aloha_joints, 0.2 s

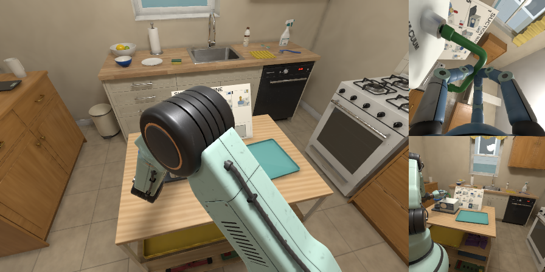R joints -30 38 113 -112 86 156, 576 74 246, 79 -62 3, -2 3 100, 6, tips 0 -15 145, 4 7 143, -6 7 143. Torso joints 305. Base. Camera 48 180 704, 69 -27 -67, -36 -93 0
[-0.524, 0.670, 1.980, -1.954, 1.496, 2.730, 0.04, 0.000, -0.015, 0.145, 0.004, 0.007, 0.143, -0.006, 0.007, 0.143, 0.305, 0.000, 0.000, 0.000]

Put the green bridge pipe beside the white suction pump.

[-0.523, 0.675, 1.979, -1.955, 1.497, 2.733, 0.19, 0.000, 0.013, 0.127, -0.023, -0.013, 0.115, 0.022, -0.012, 0.116, 0.305, 0.000, 0.000, 0.000]
